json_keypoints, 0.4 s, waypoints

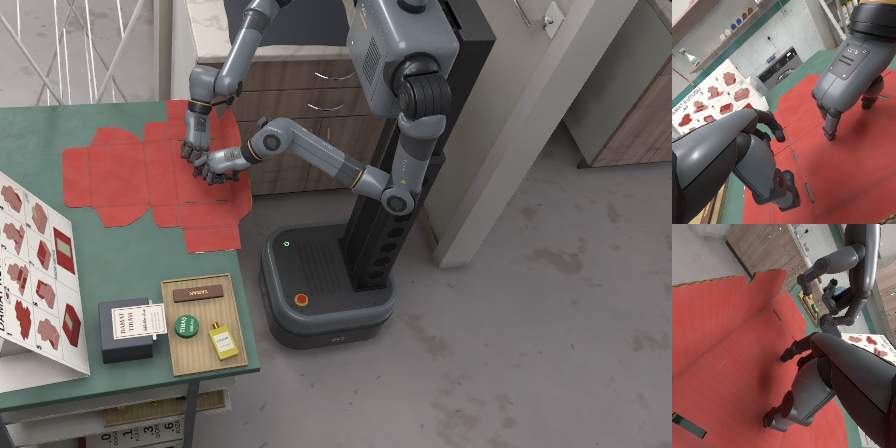R 533 -28 20, 32 4 -95, 2 100 5, 51, tips 15 1 124, 28 94 126, 6 44 73, -13 41 64. L 489 98 84, 14 -2 -99, -99 3 -15, 27, tips 17 -17 107, 27 -77 109, 6 -44 75, -13 -40 67. Base. Camera 783 1263 1580, -31 -52 -79, -95 25 20
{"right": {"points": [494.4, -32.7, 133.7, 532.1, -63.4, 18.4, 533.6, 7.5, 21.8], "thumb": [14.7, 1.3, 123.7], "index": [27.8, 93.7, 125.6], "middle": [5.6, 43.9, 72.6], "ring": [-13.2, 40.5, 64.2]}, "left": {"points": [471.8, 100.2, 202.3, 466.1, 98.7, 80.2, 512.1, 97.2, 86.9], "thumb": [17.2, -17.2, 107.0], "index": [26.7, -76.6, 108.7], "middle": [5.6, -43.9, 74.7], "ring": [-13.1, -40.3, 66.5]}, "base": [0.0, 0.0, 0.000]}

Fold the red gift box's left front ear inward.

{"right": {"points": [494.5, -34.7, 119.4, 531.4, -52.8, 4.5, 532.0, -8.2, 6.3], "thumb": [17.0, 16.7, 124.0], "index": [26.4, 78.0, 125.9], "middle": [5.6, 44.0, 67.8], "ring": [-13.2, 40.5, 60.0]}, "left": {"points": [474.8, 100.0, 200.2, 467.9, 98.6, 78.0, 515.5, 97.1, 84.8], "thumb": [17.2, -15.9, 107.4], "index": [26.6, -76.8, 108.7], "middle": [5.6, -44.3, 74.8], "ring": [-13.1, -40.2, 67.0]}, "base": [-0.1, 0.0, 0.001]}
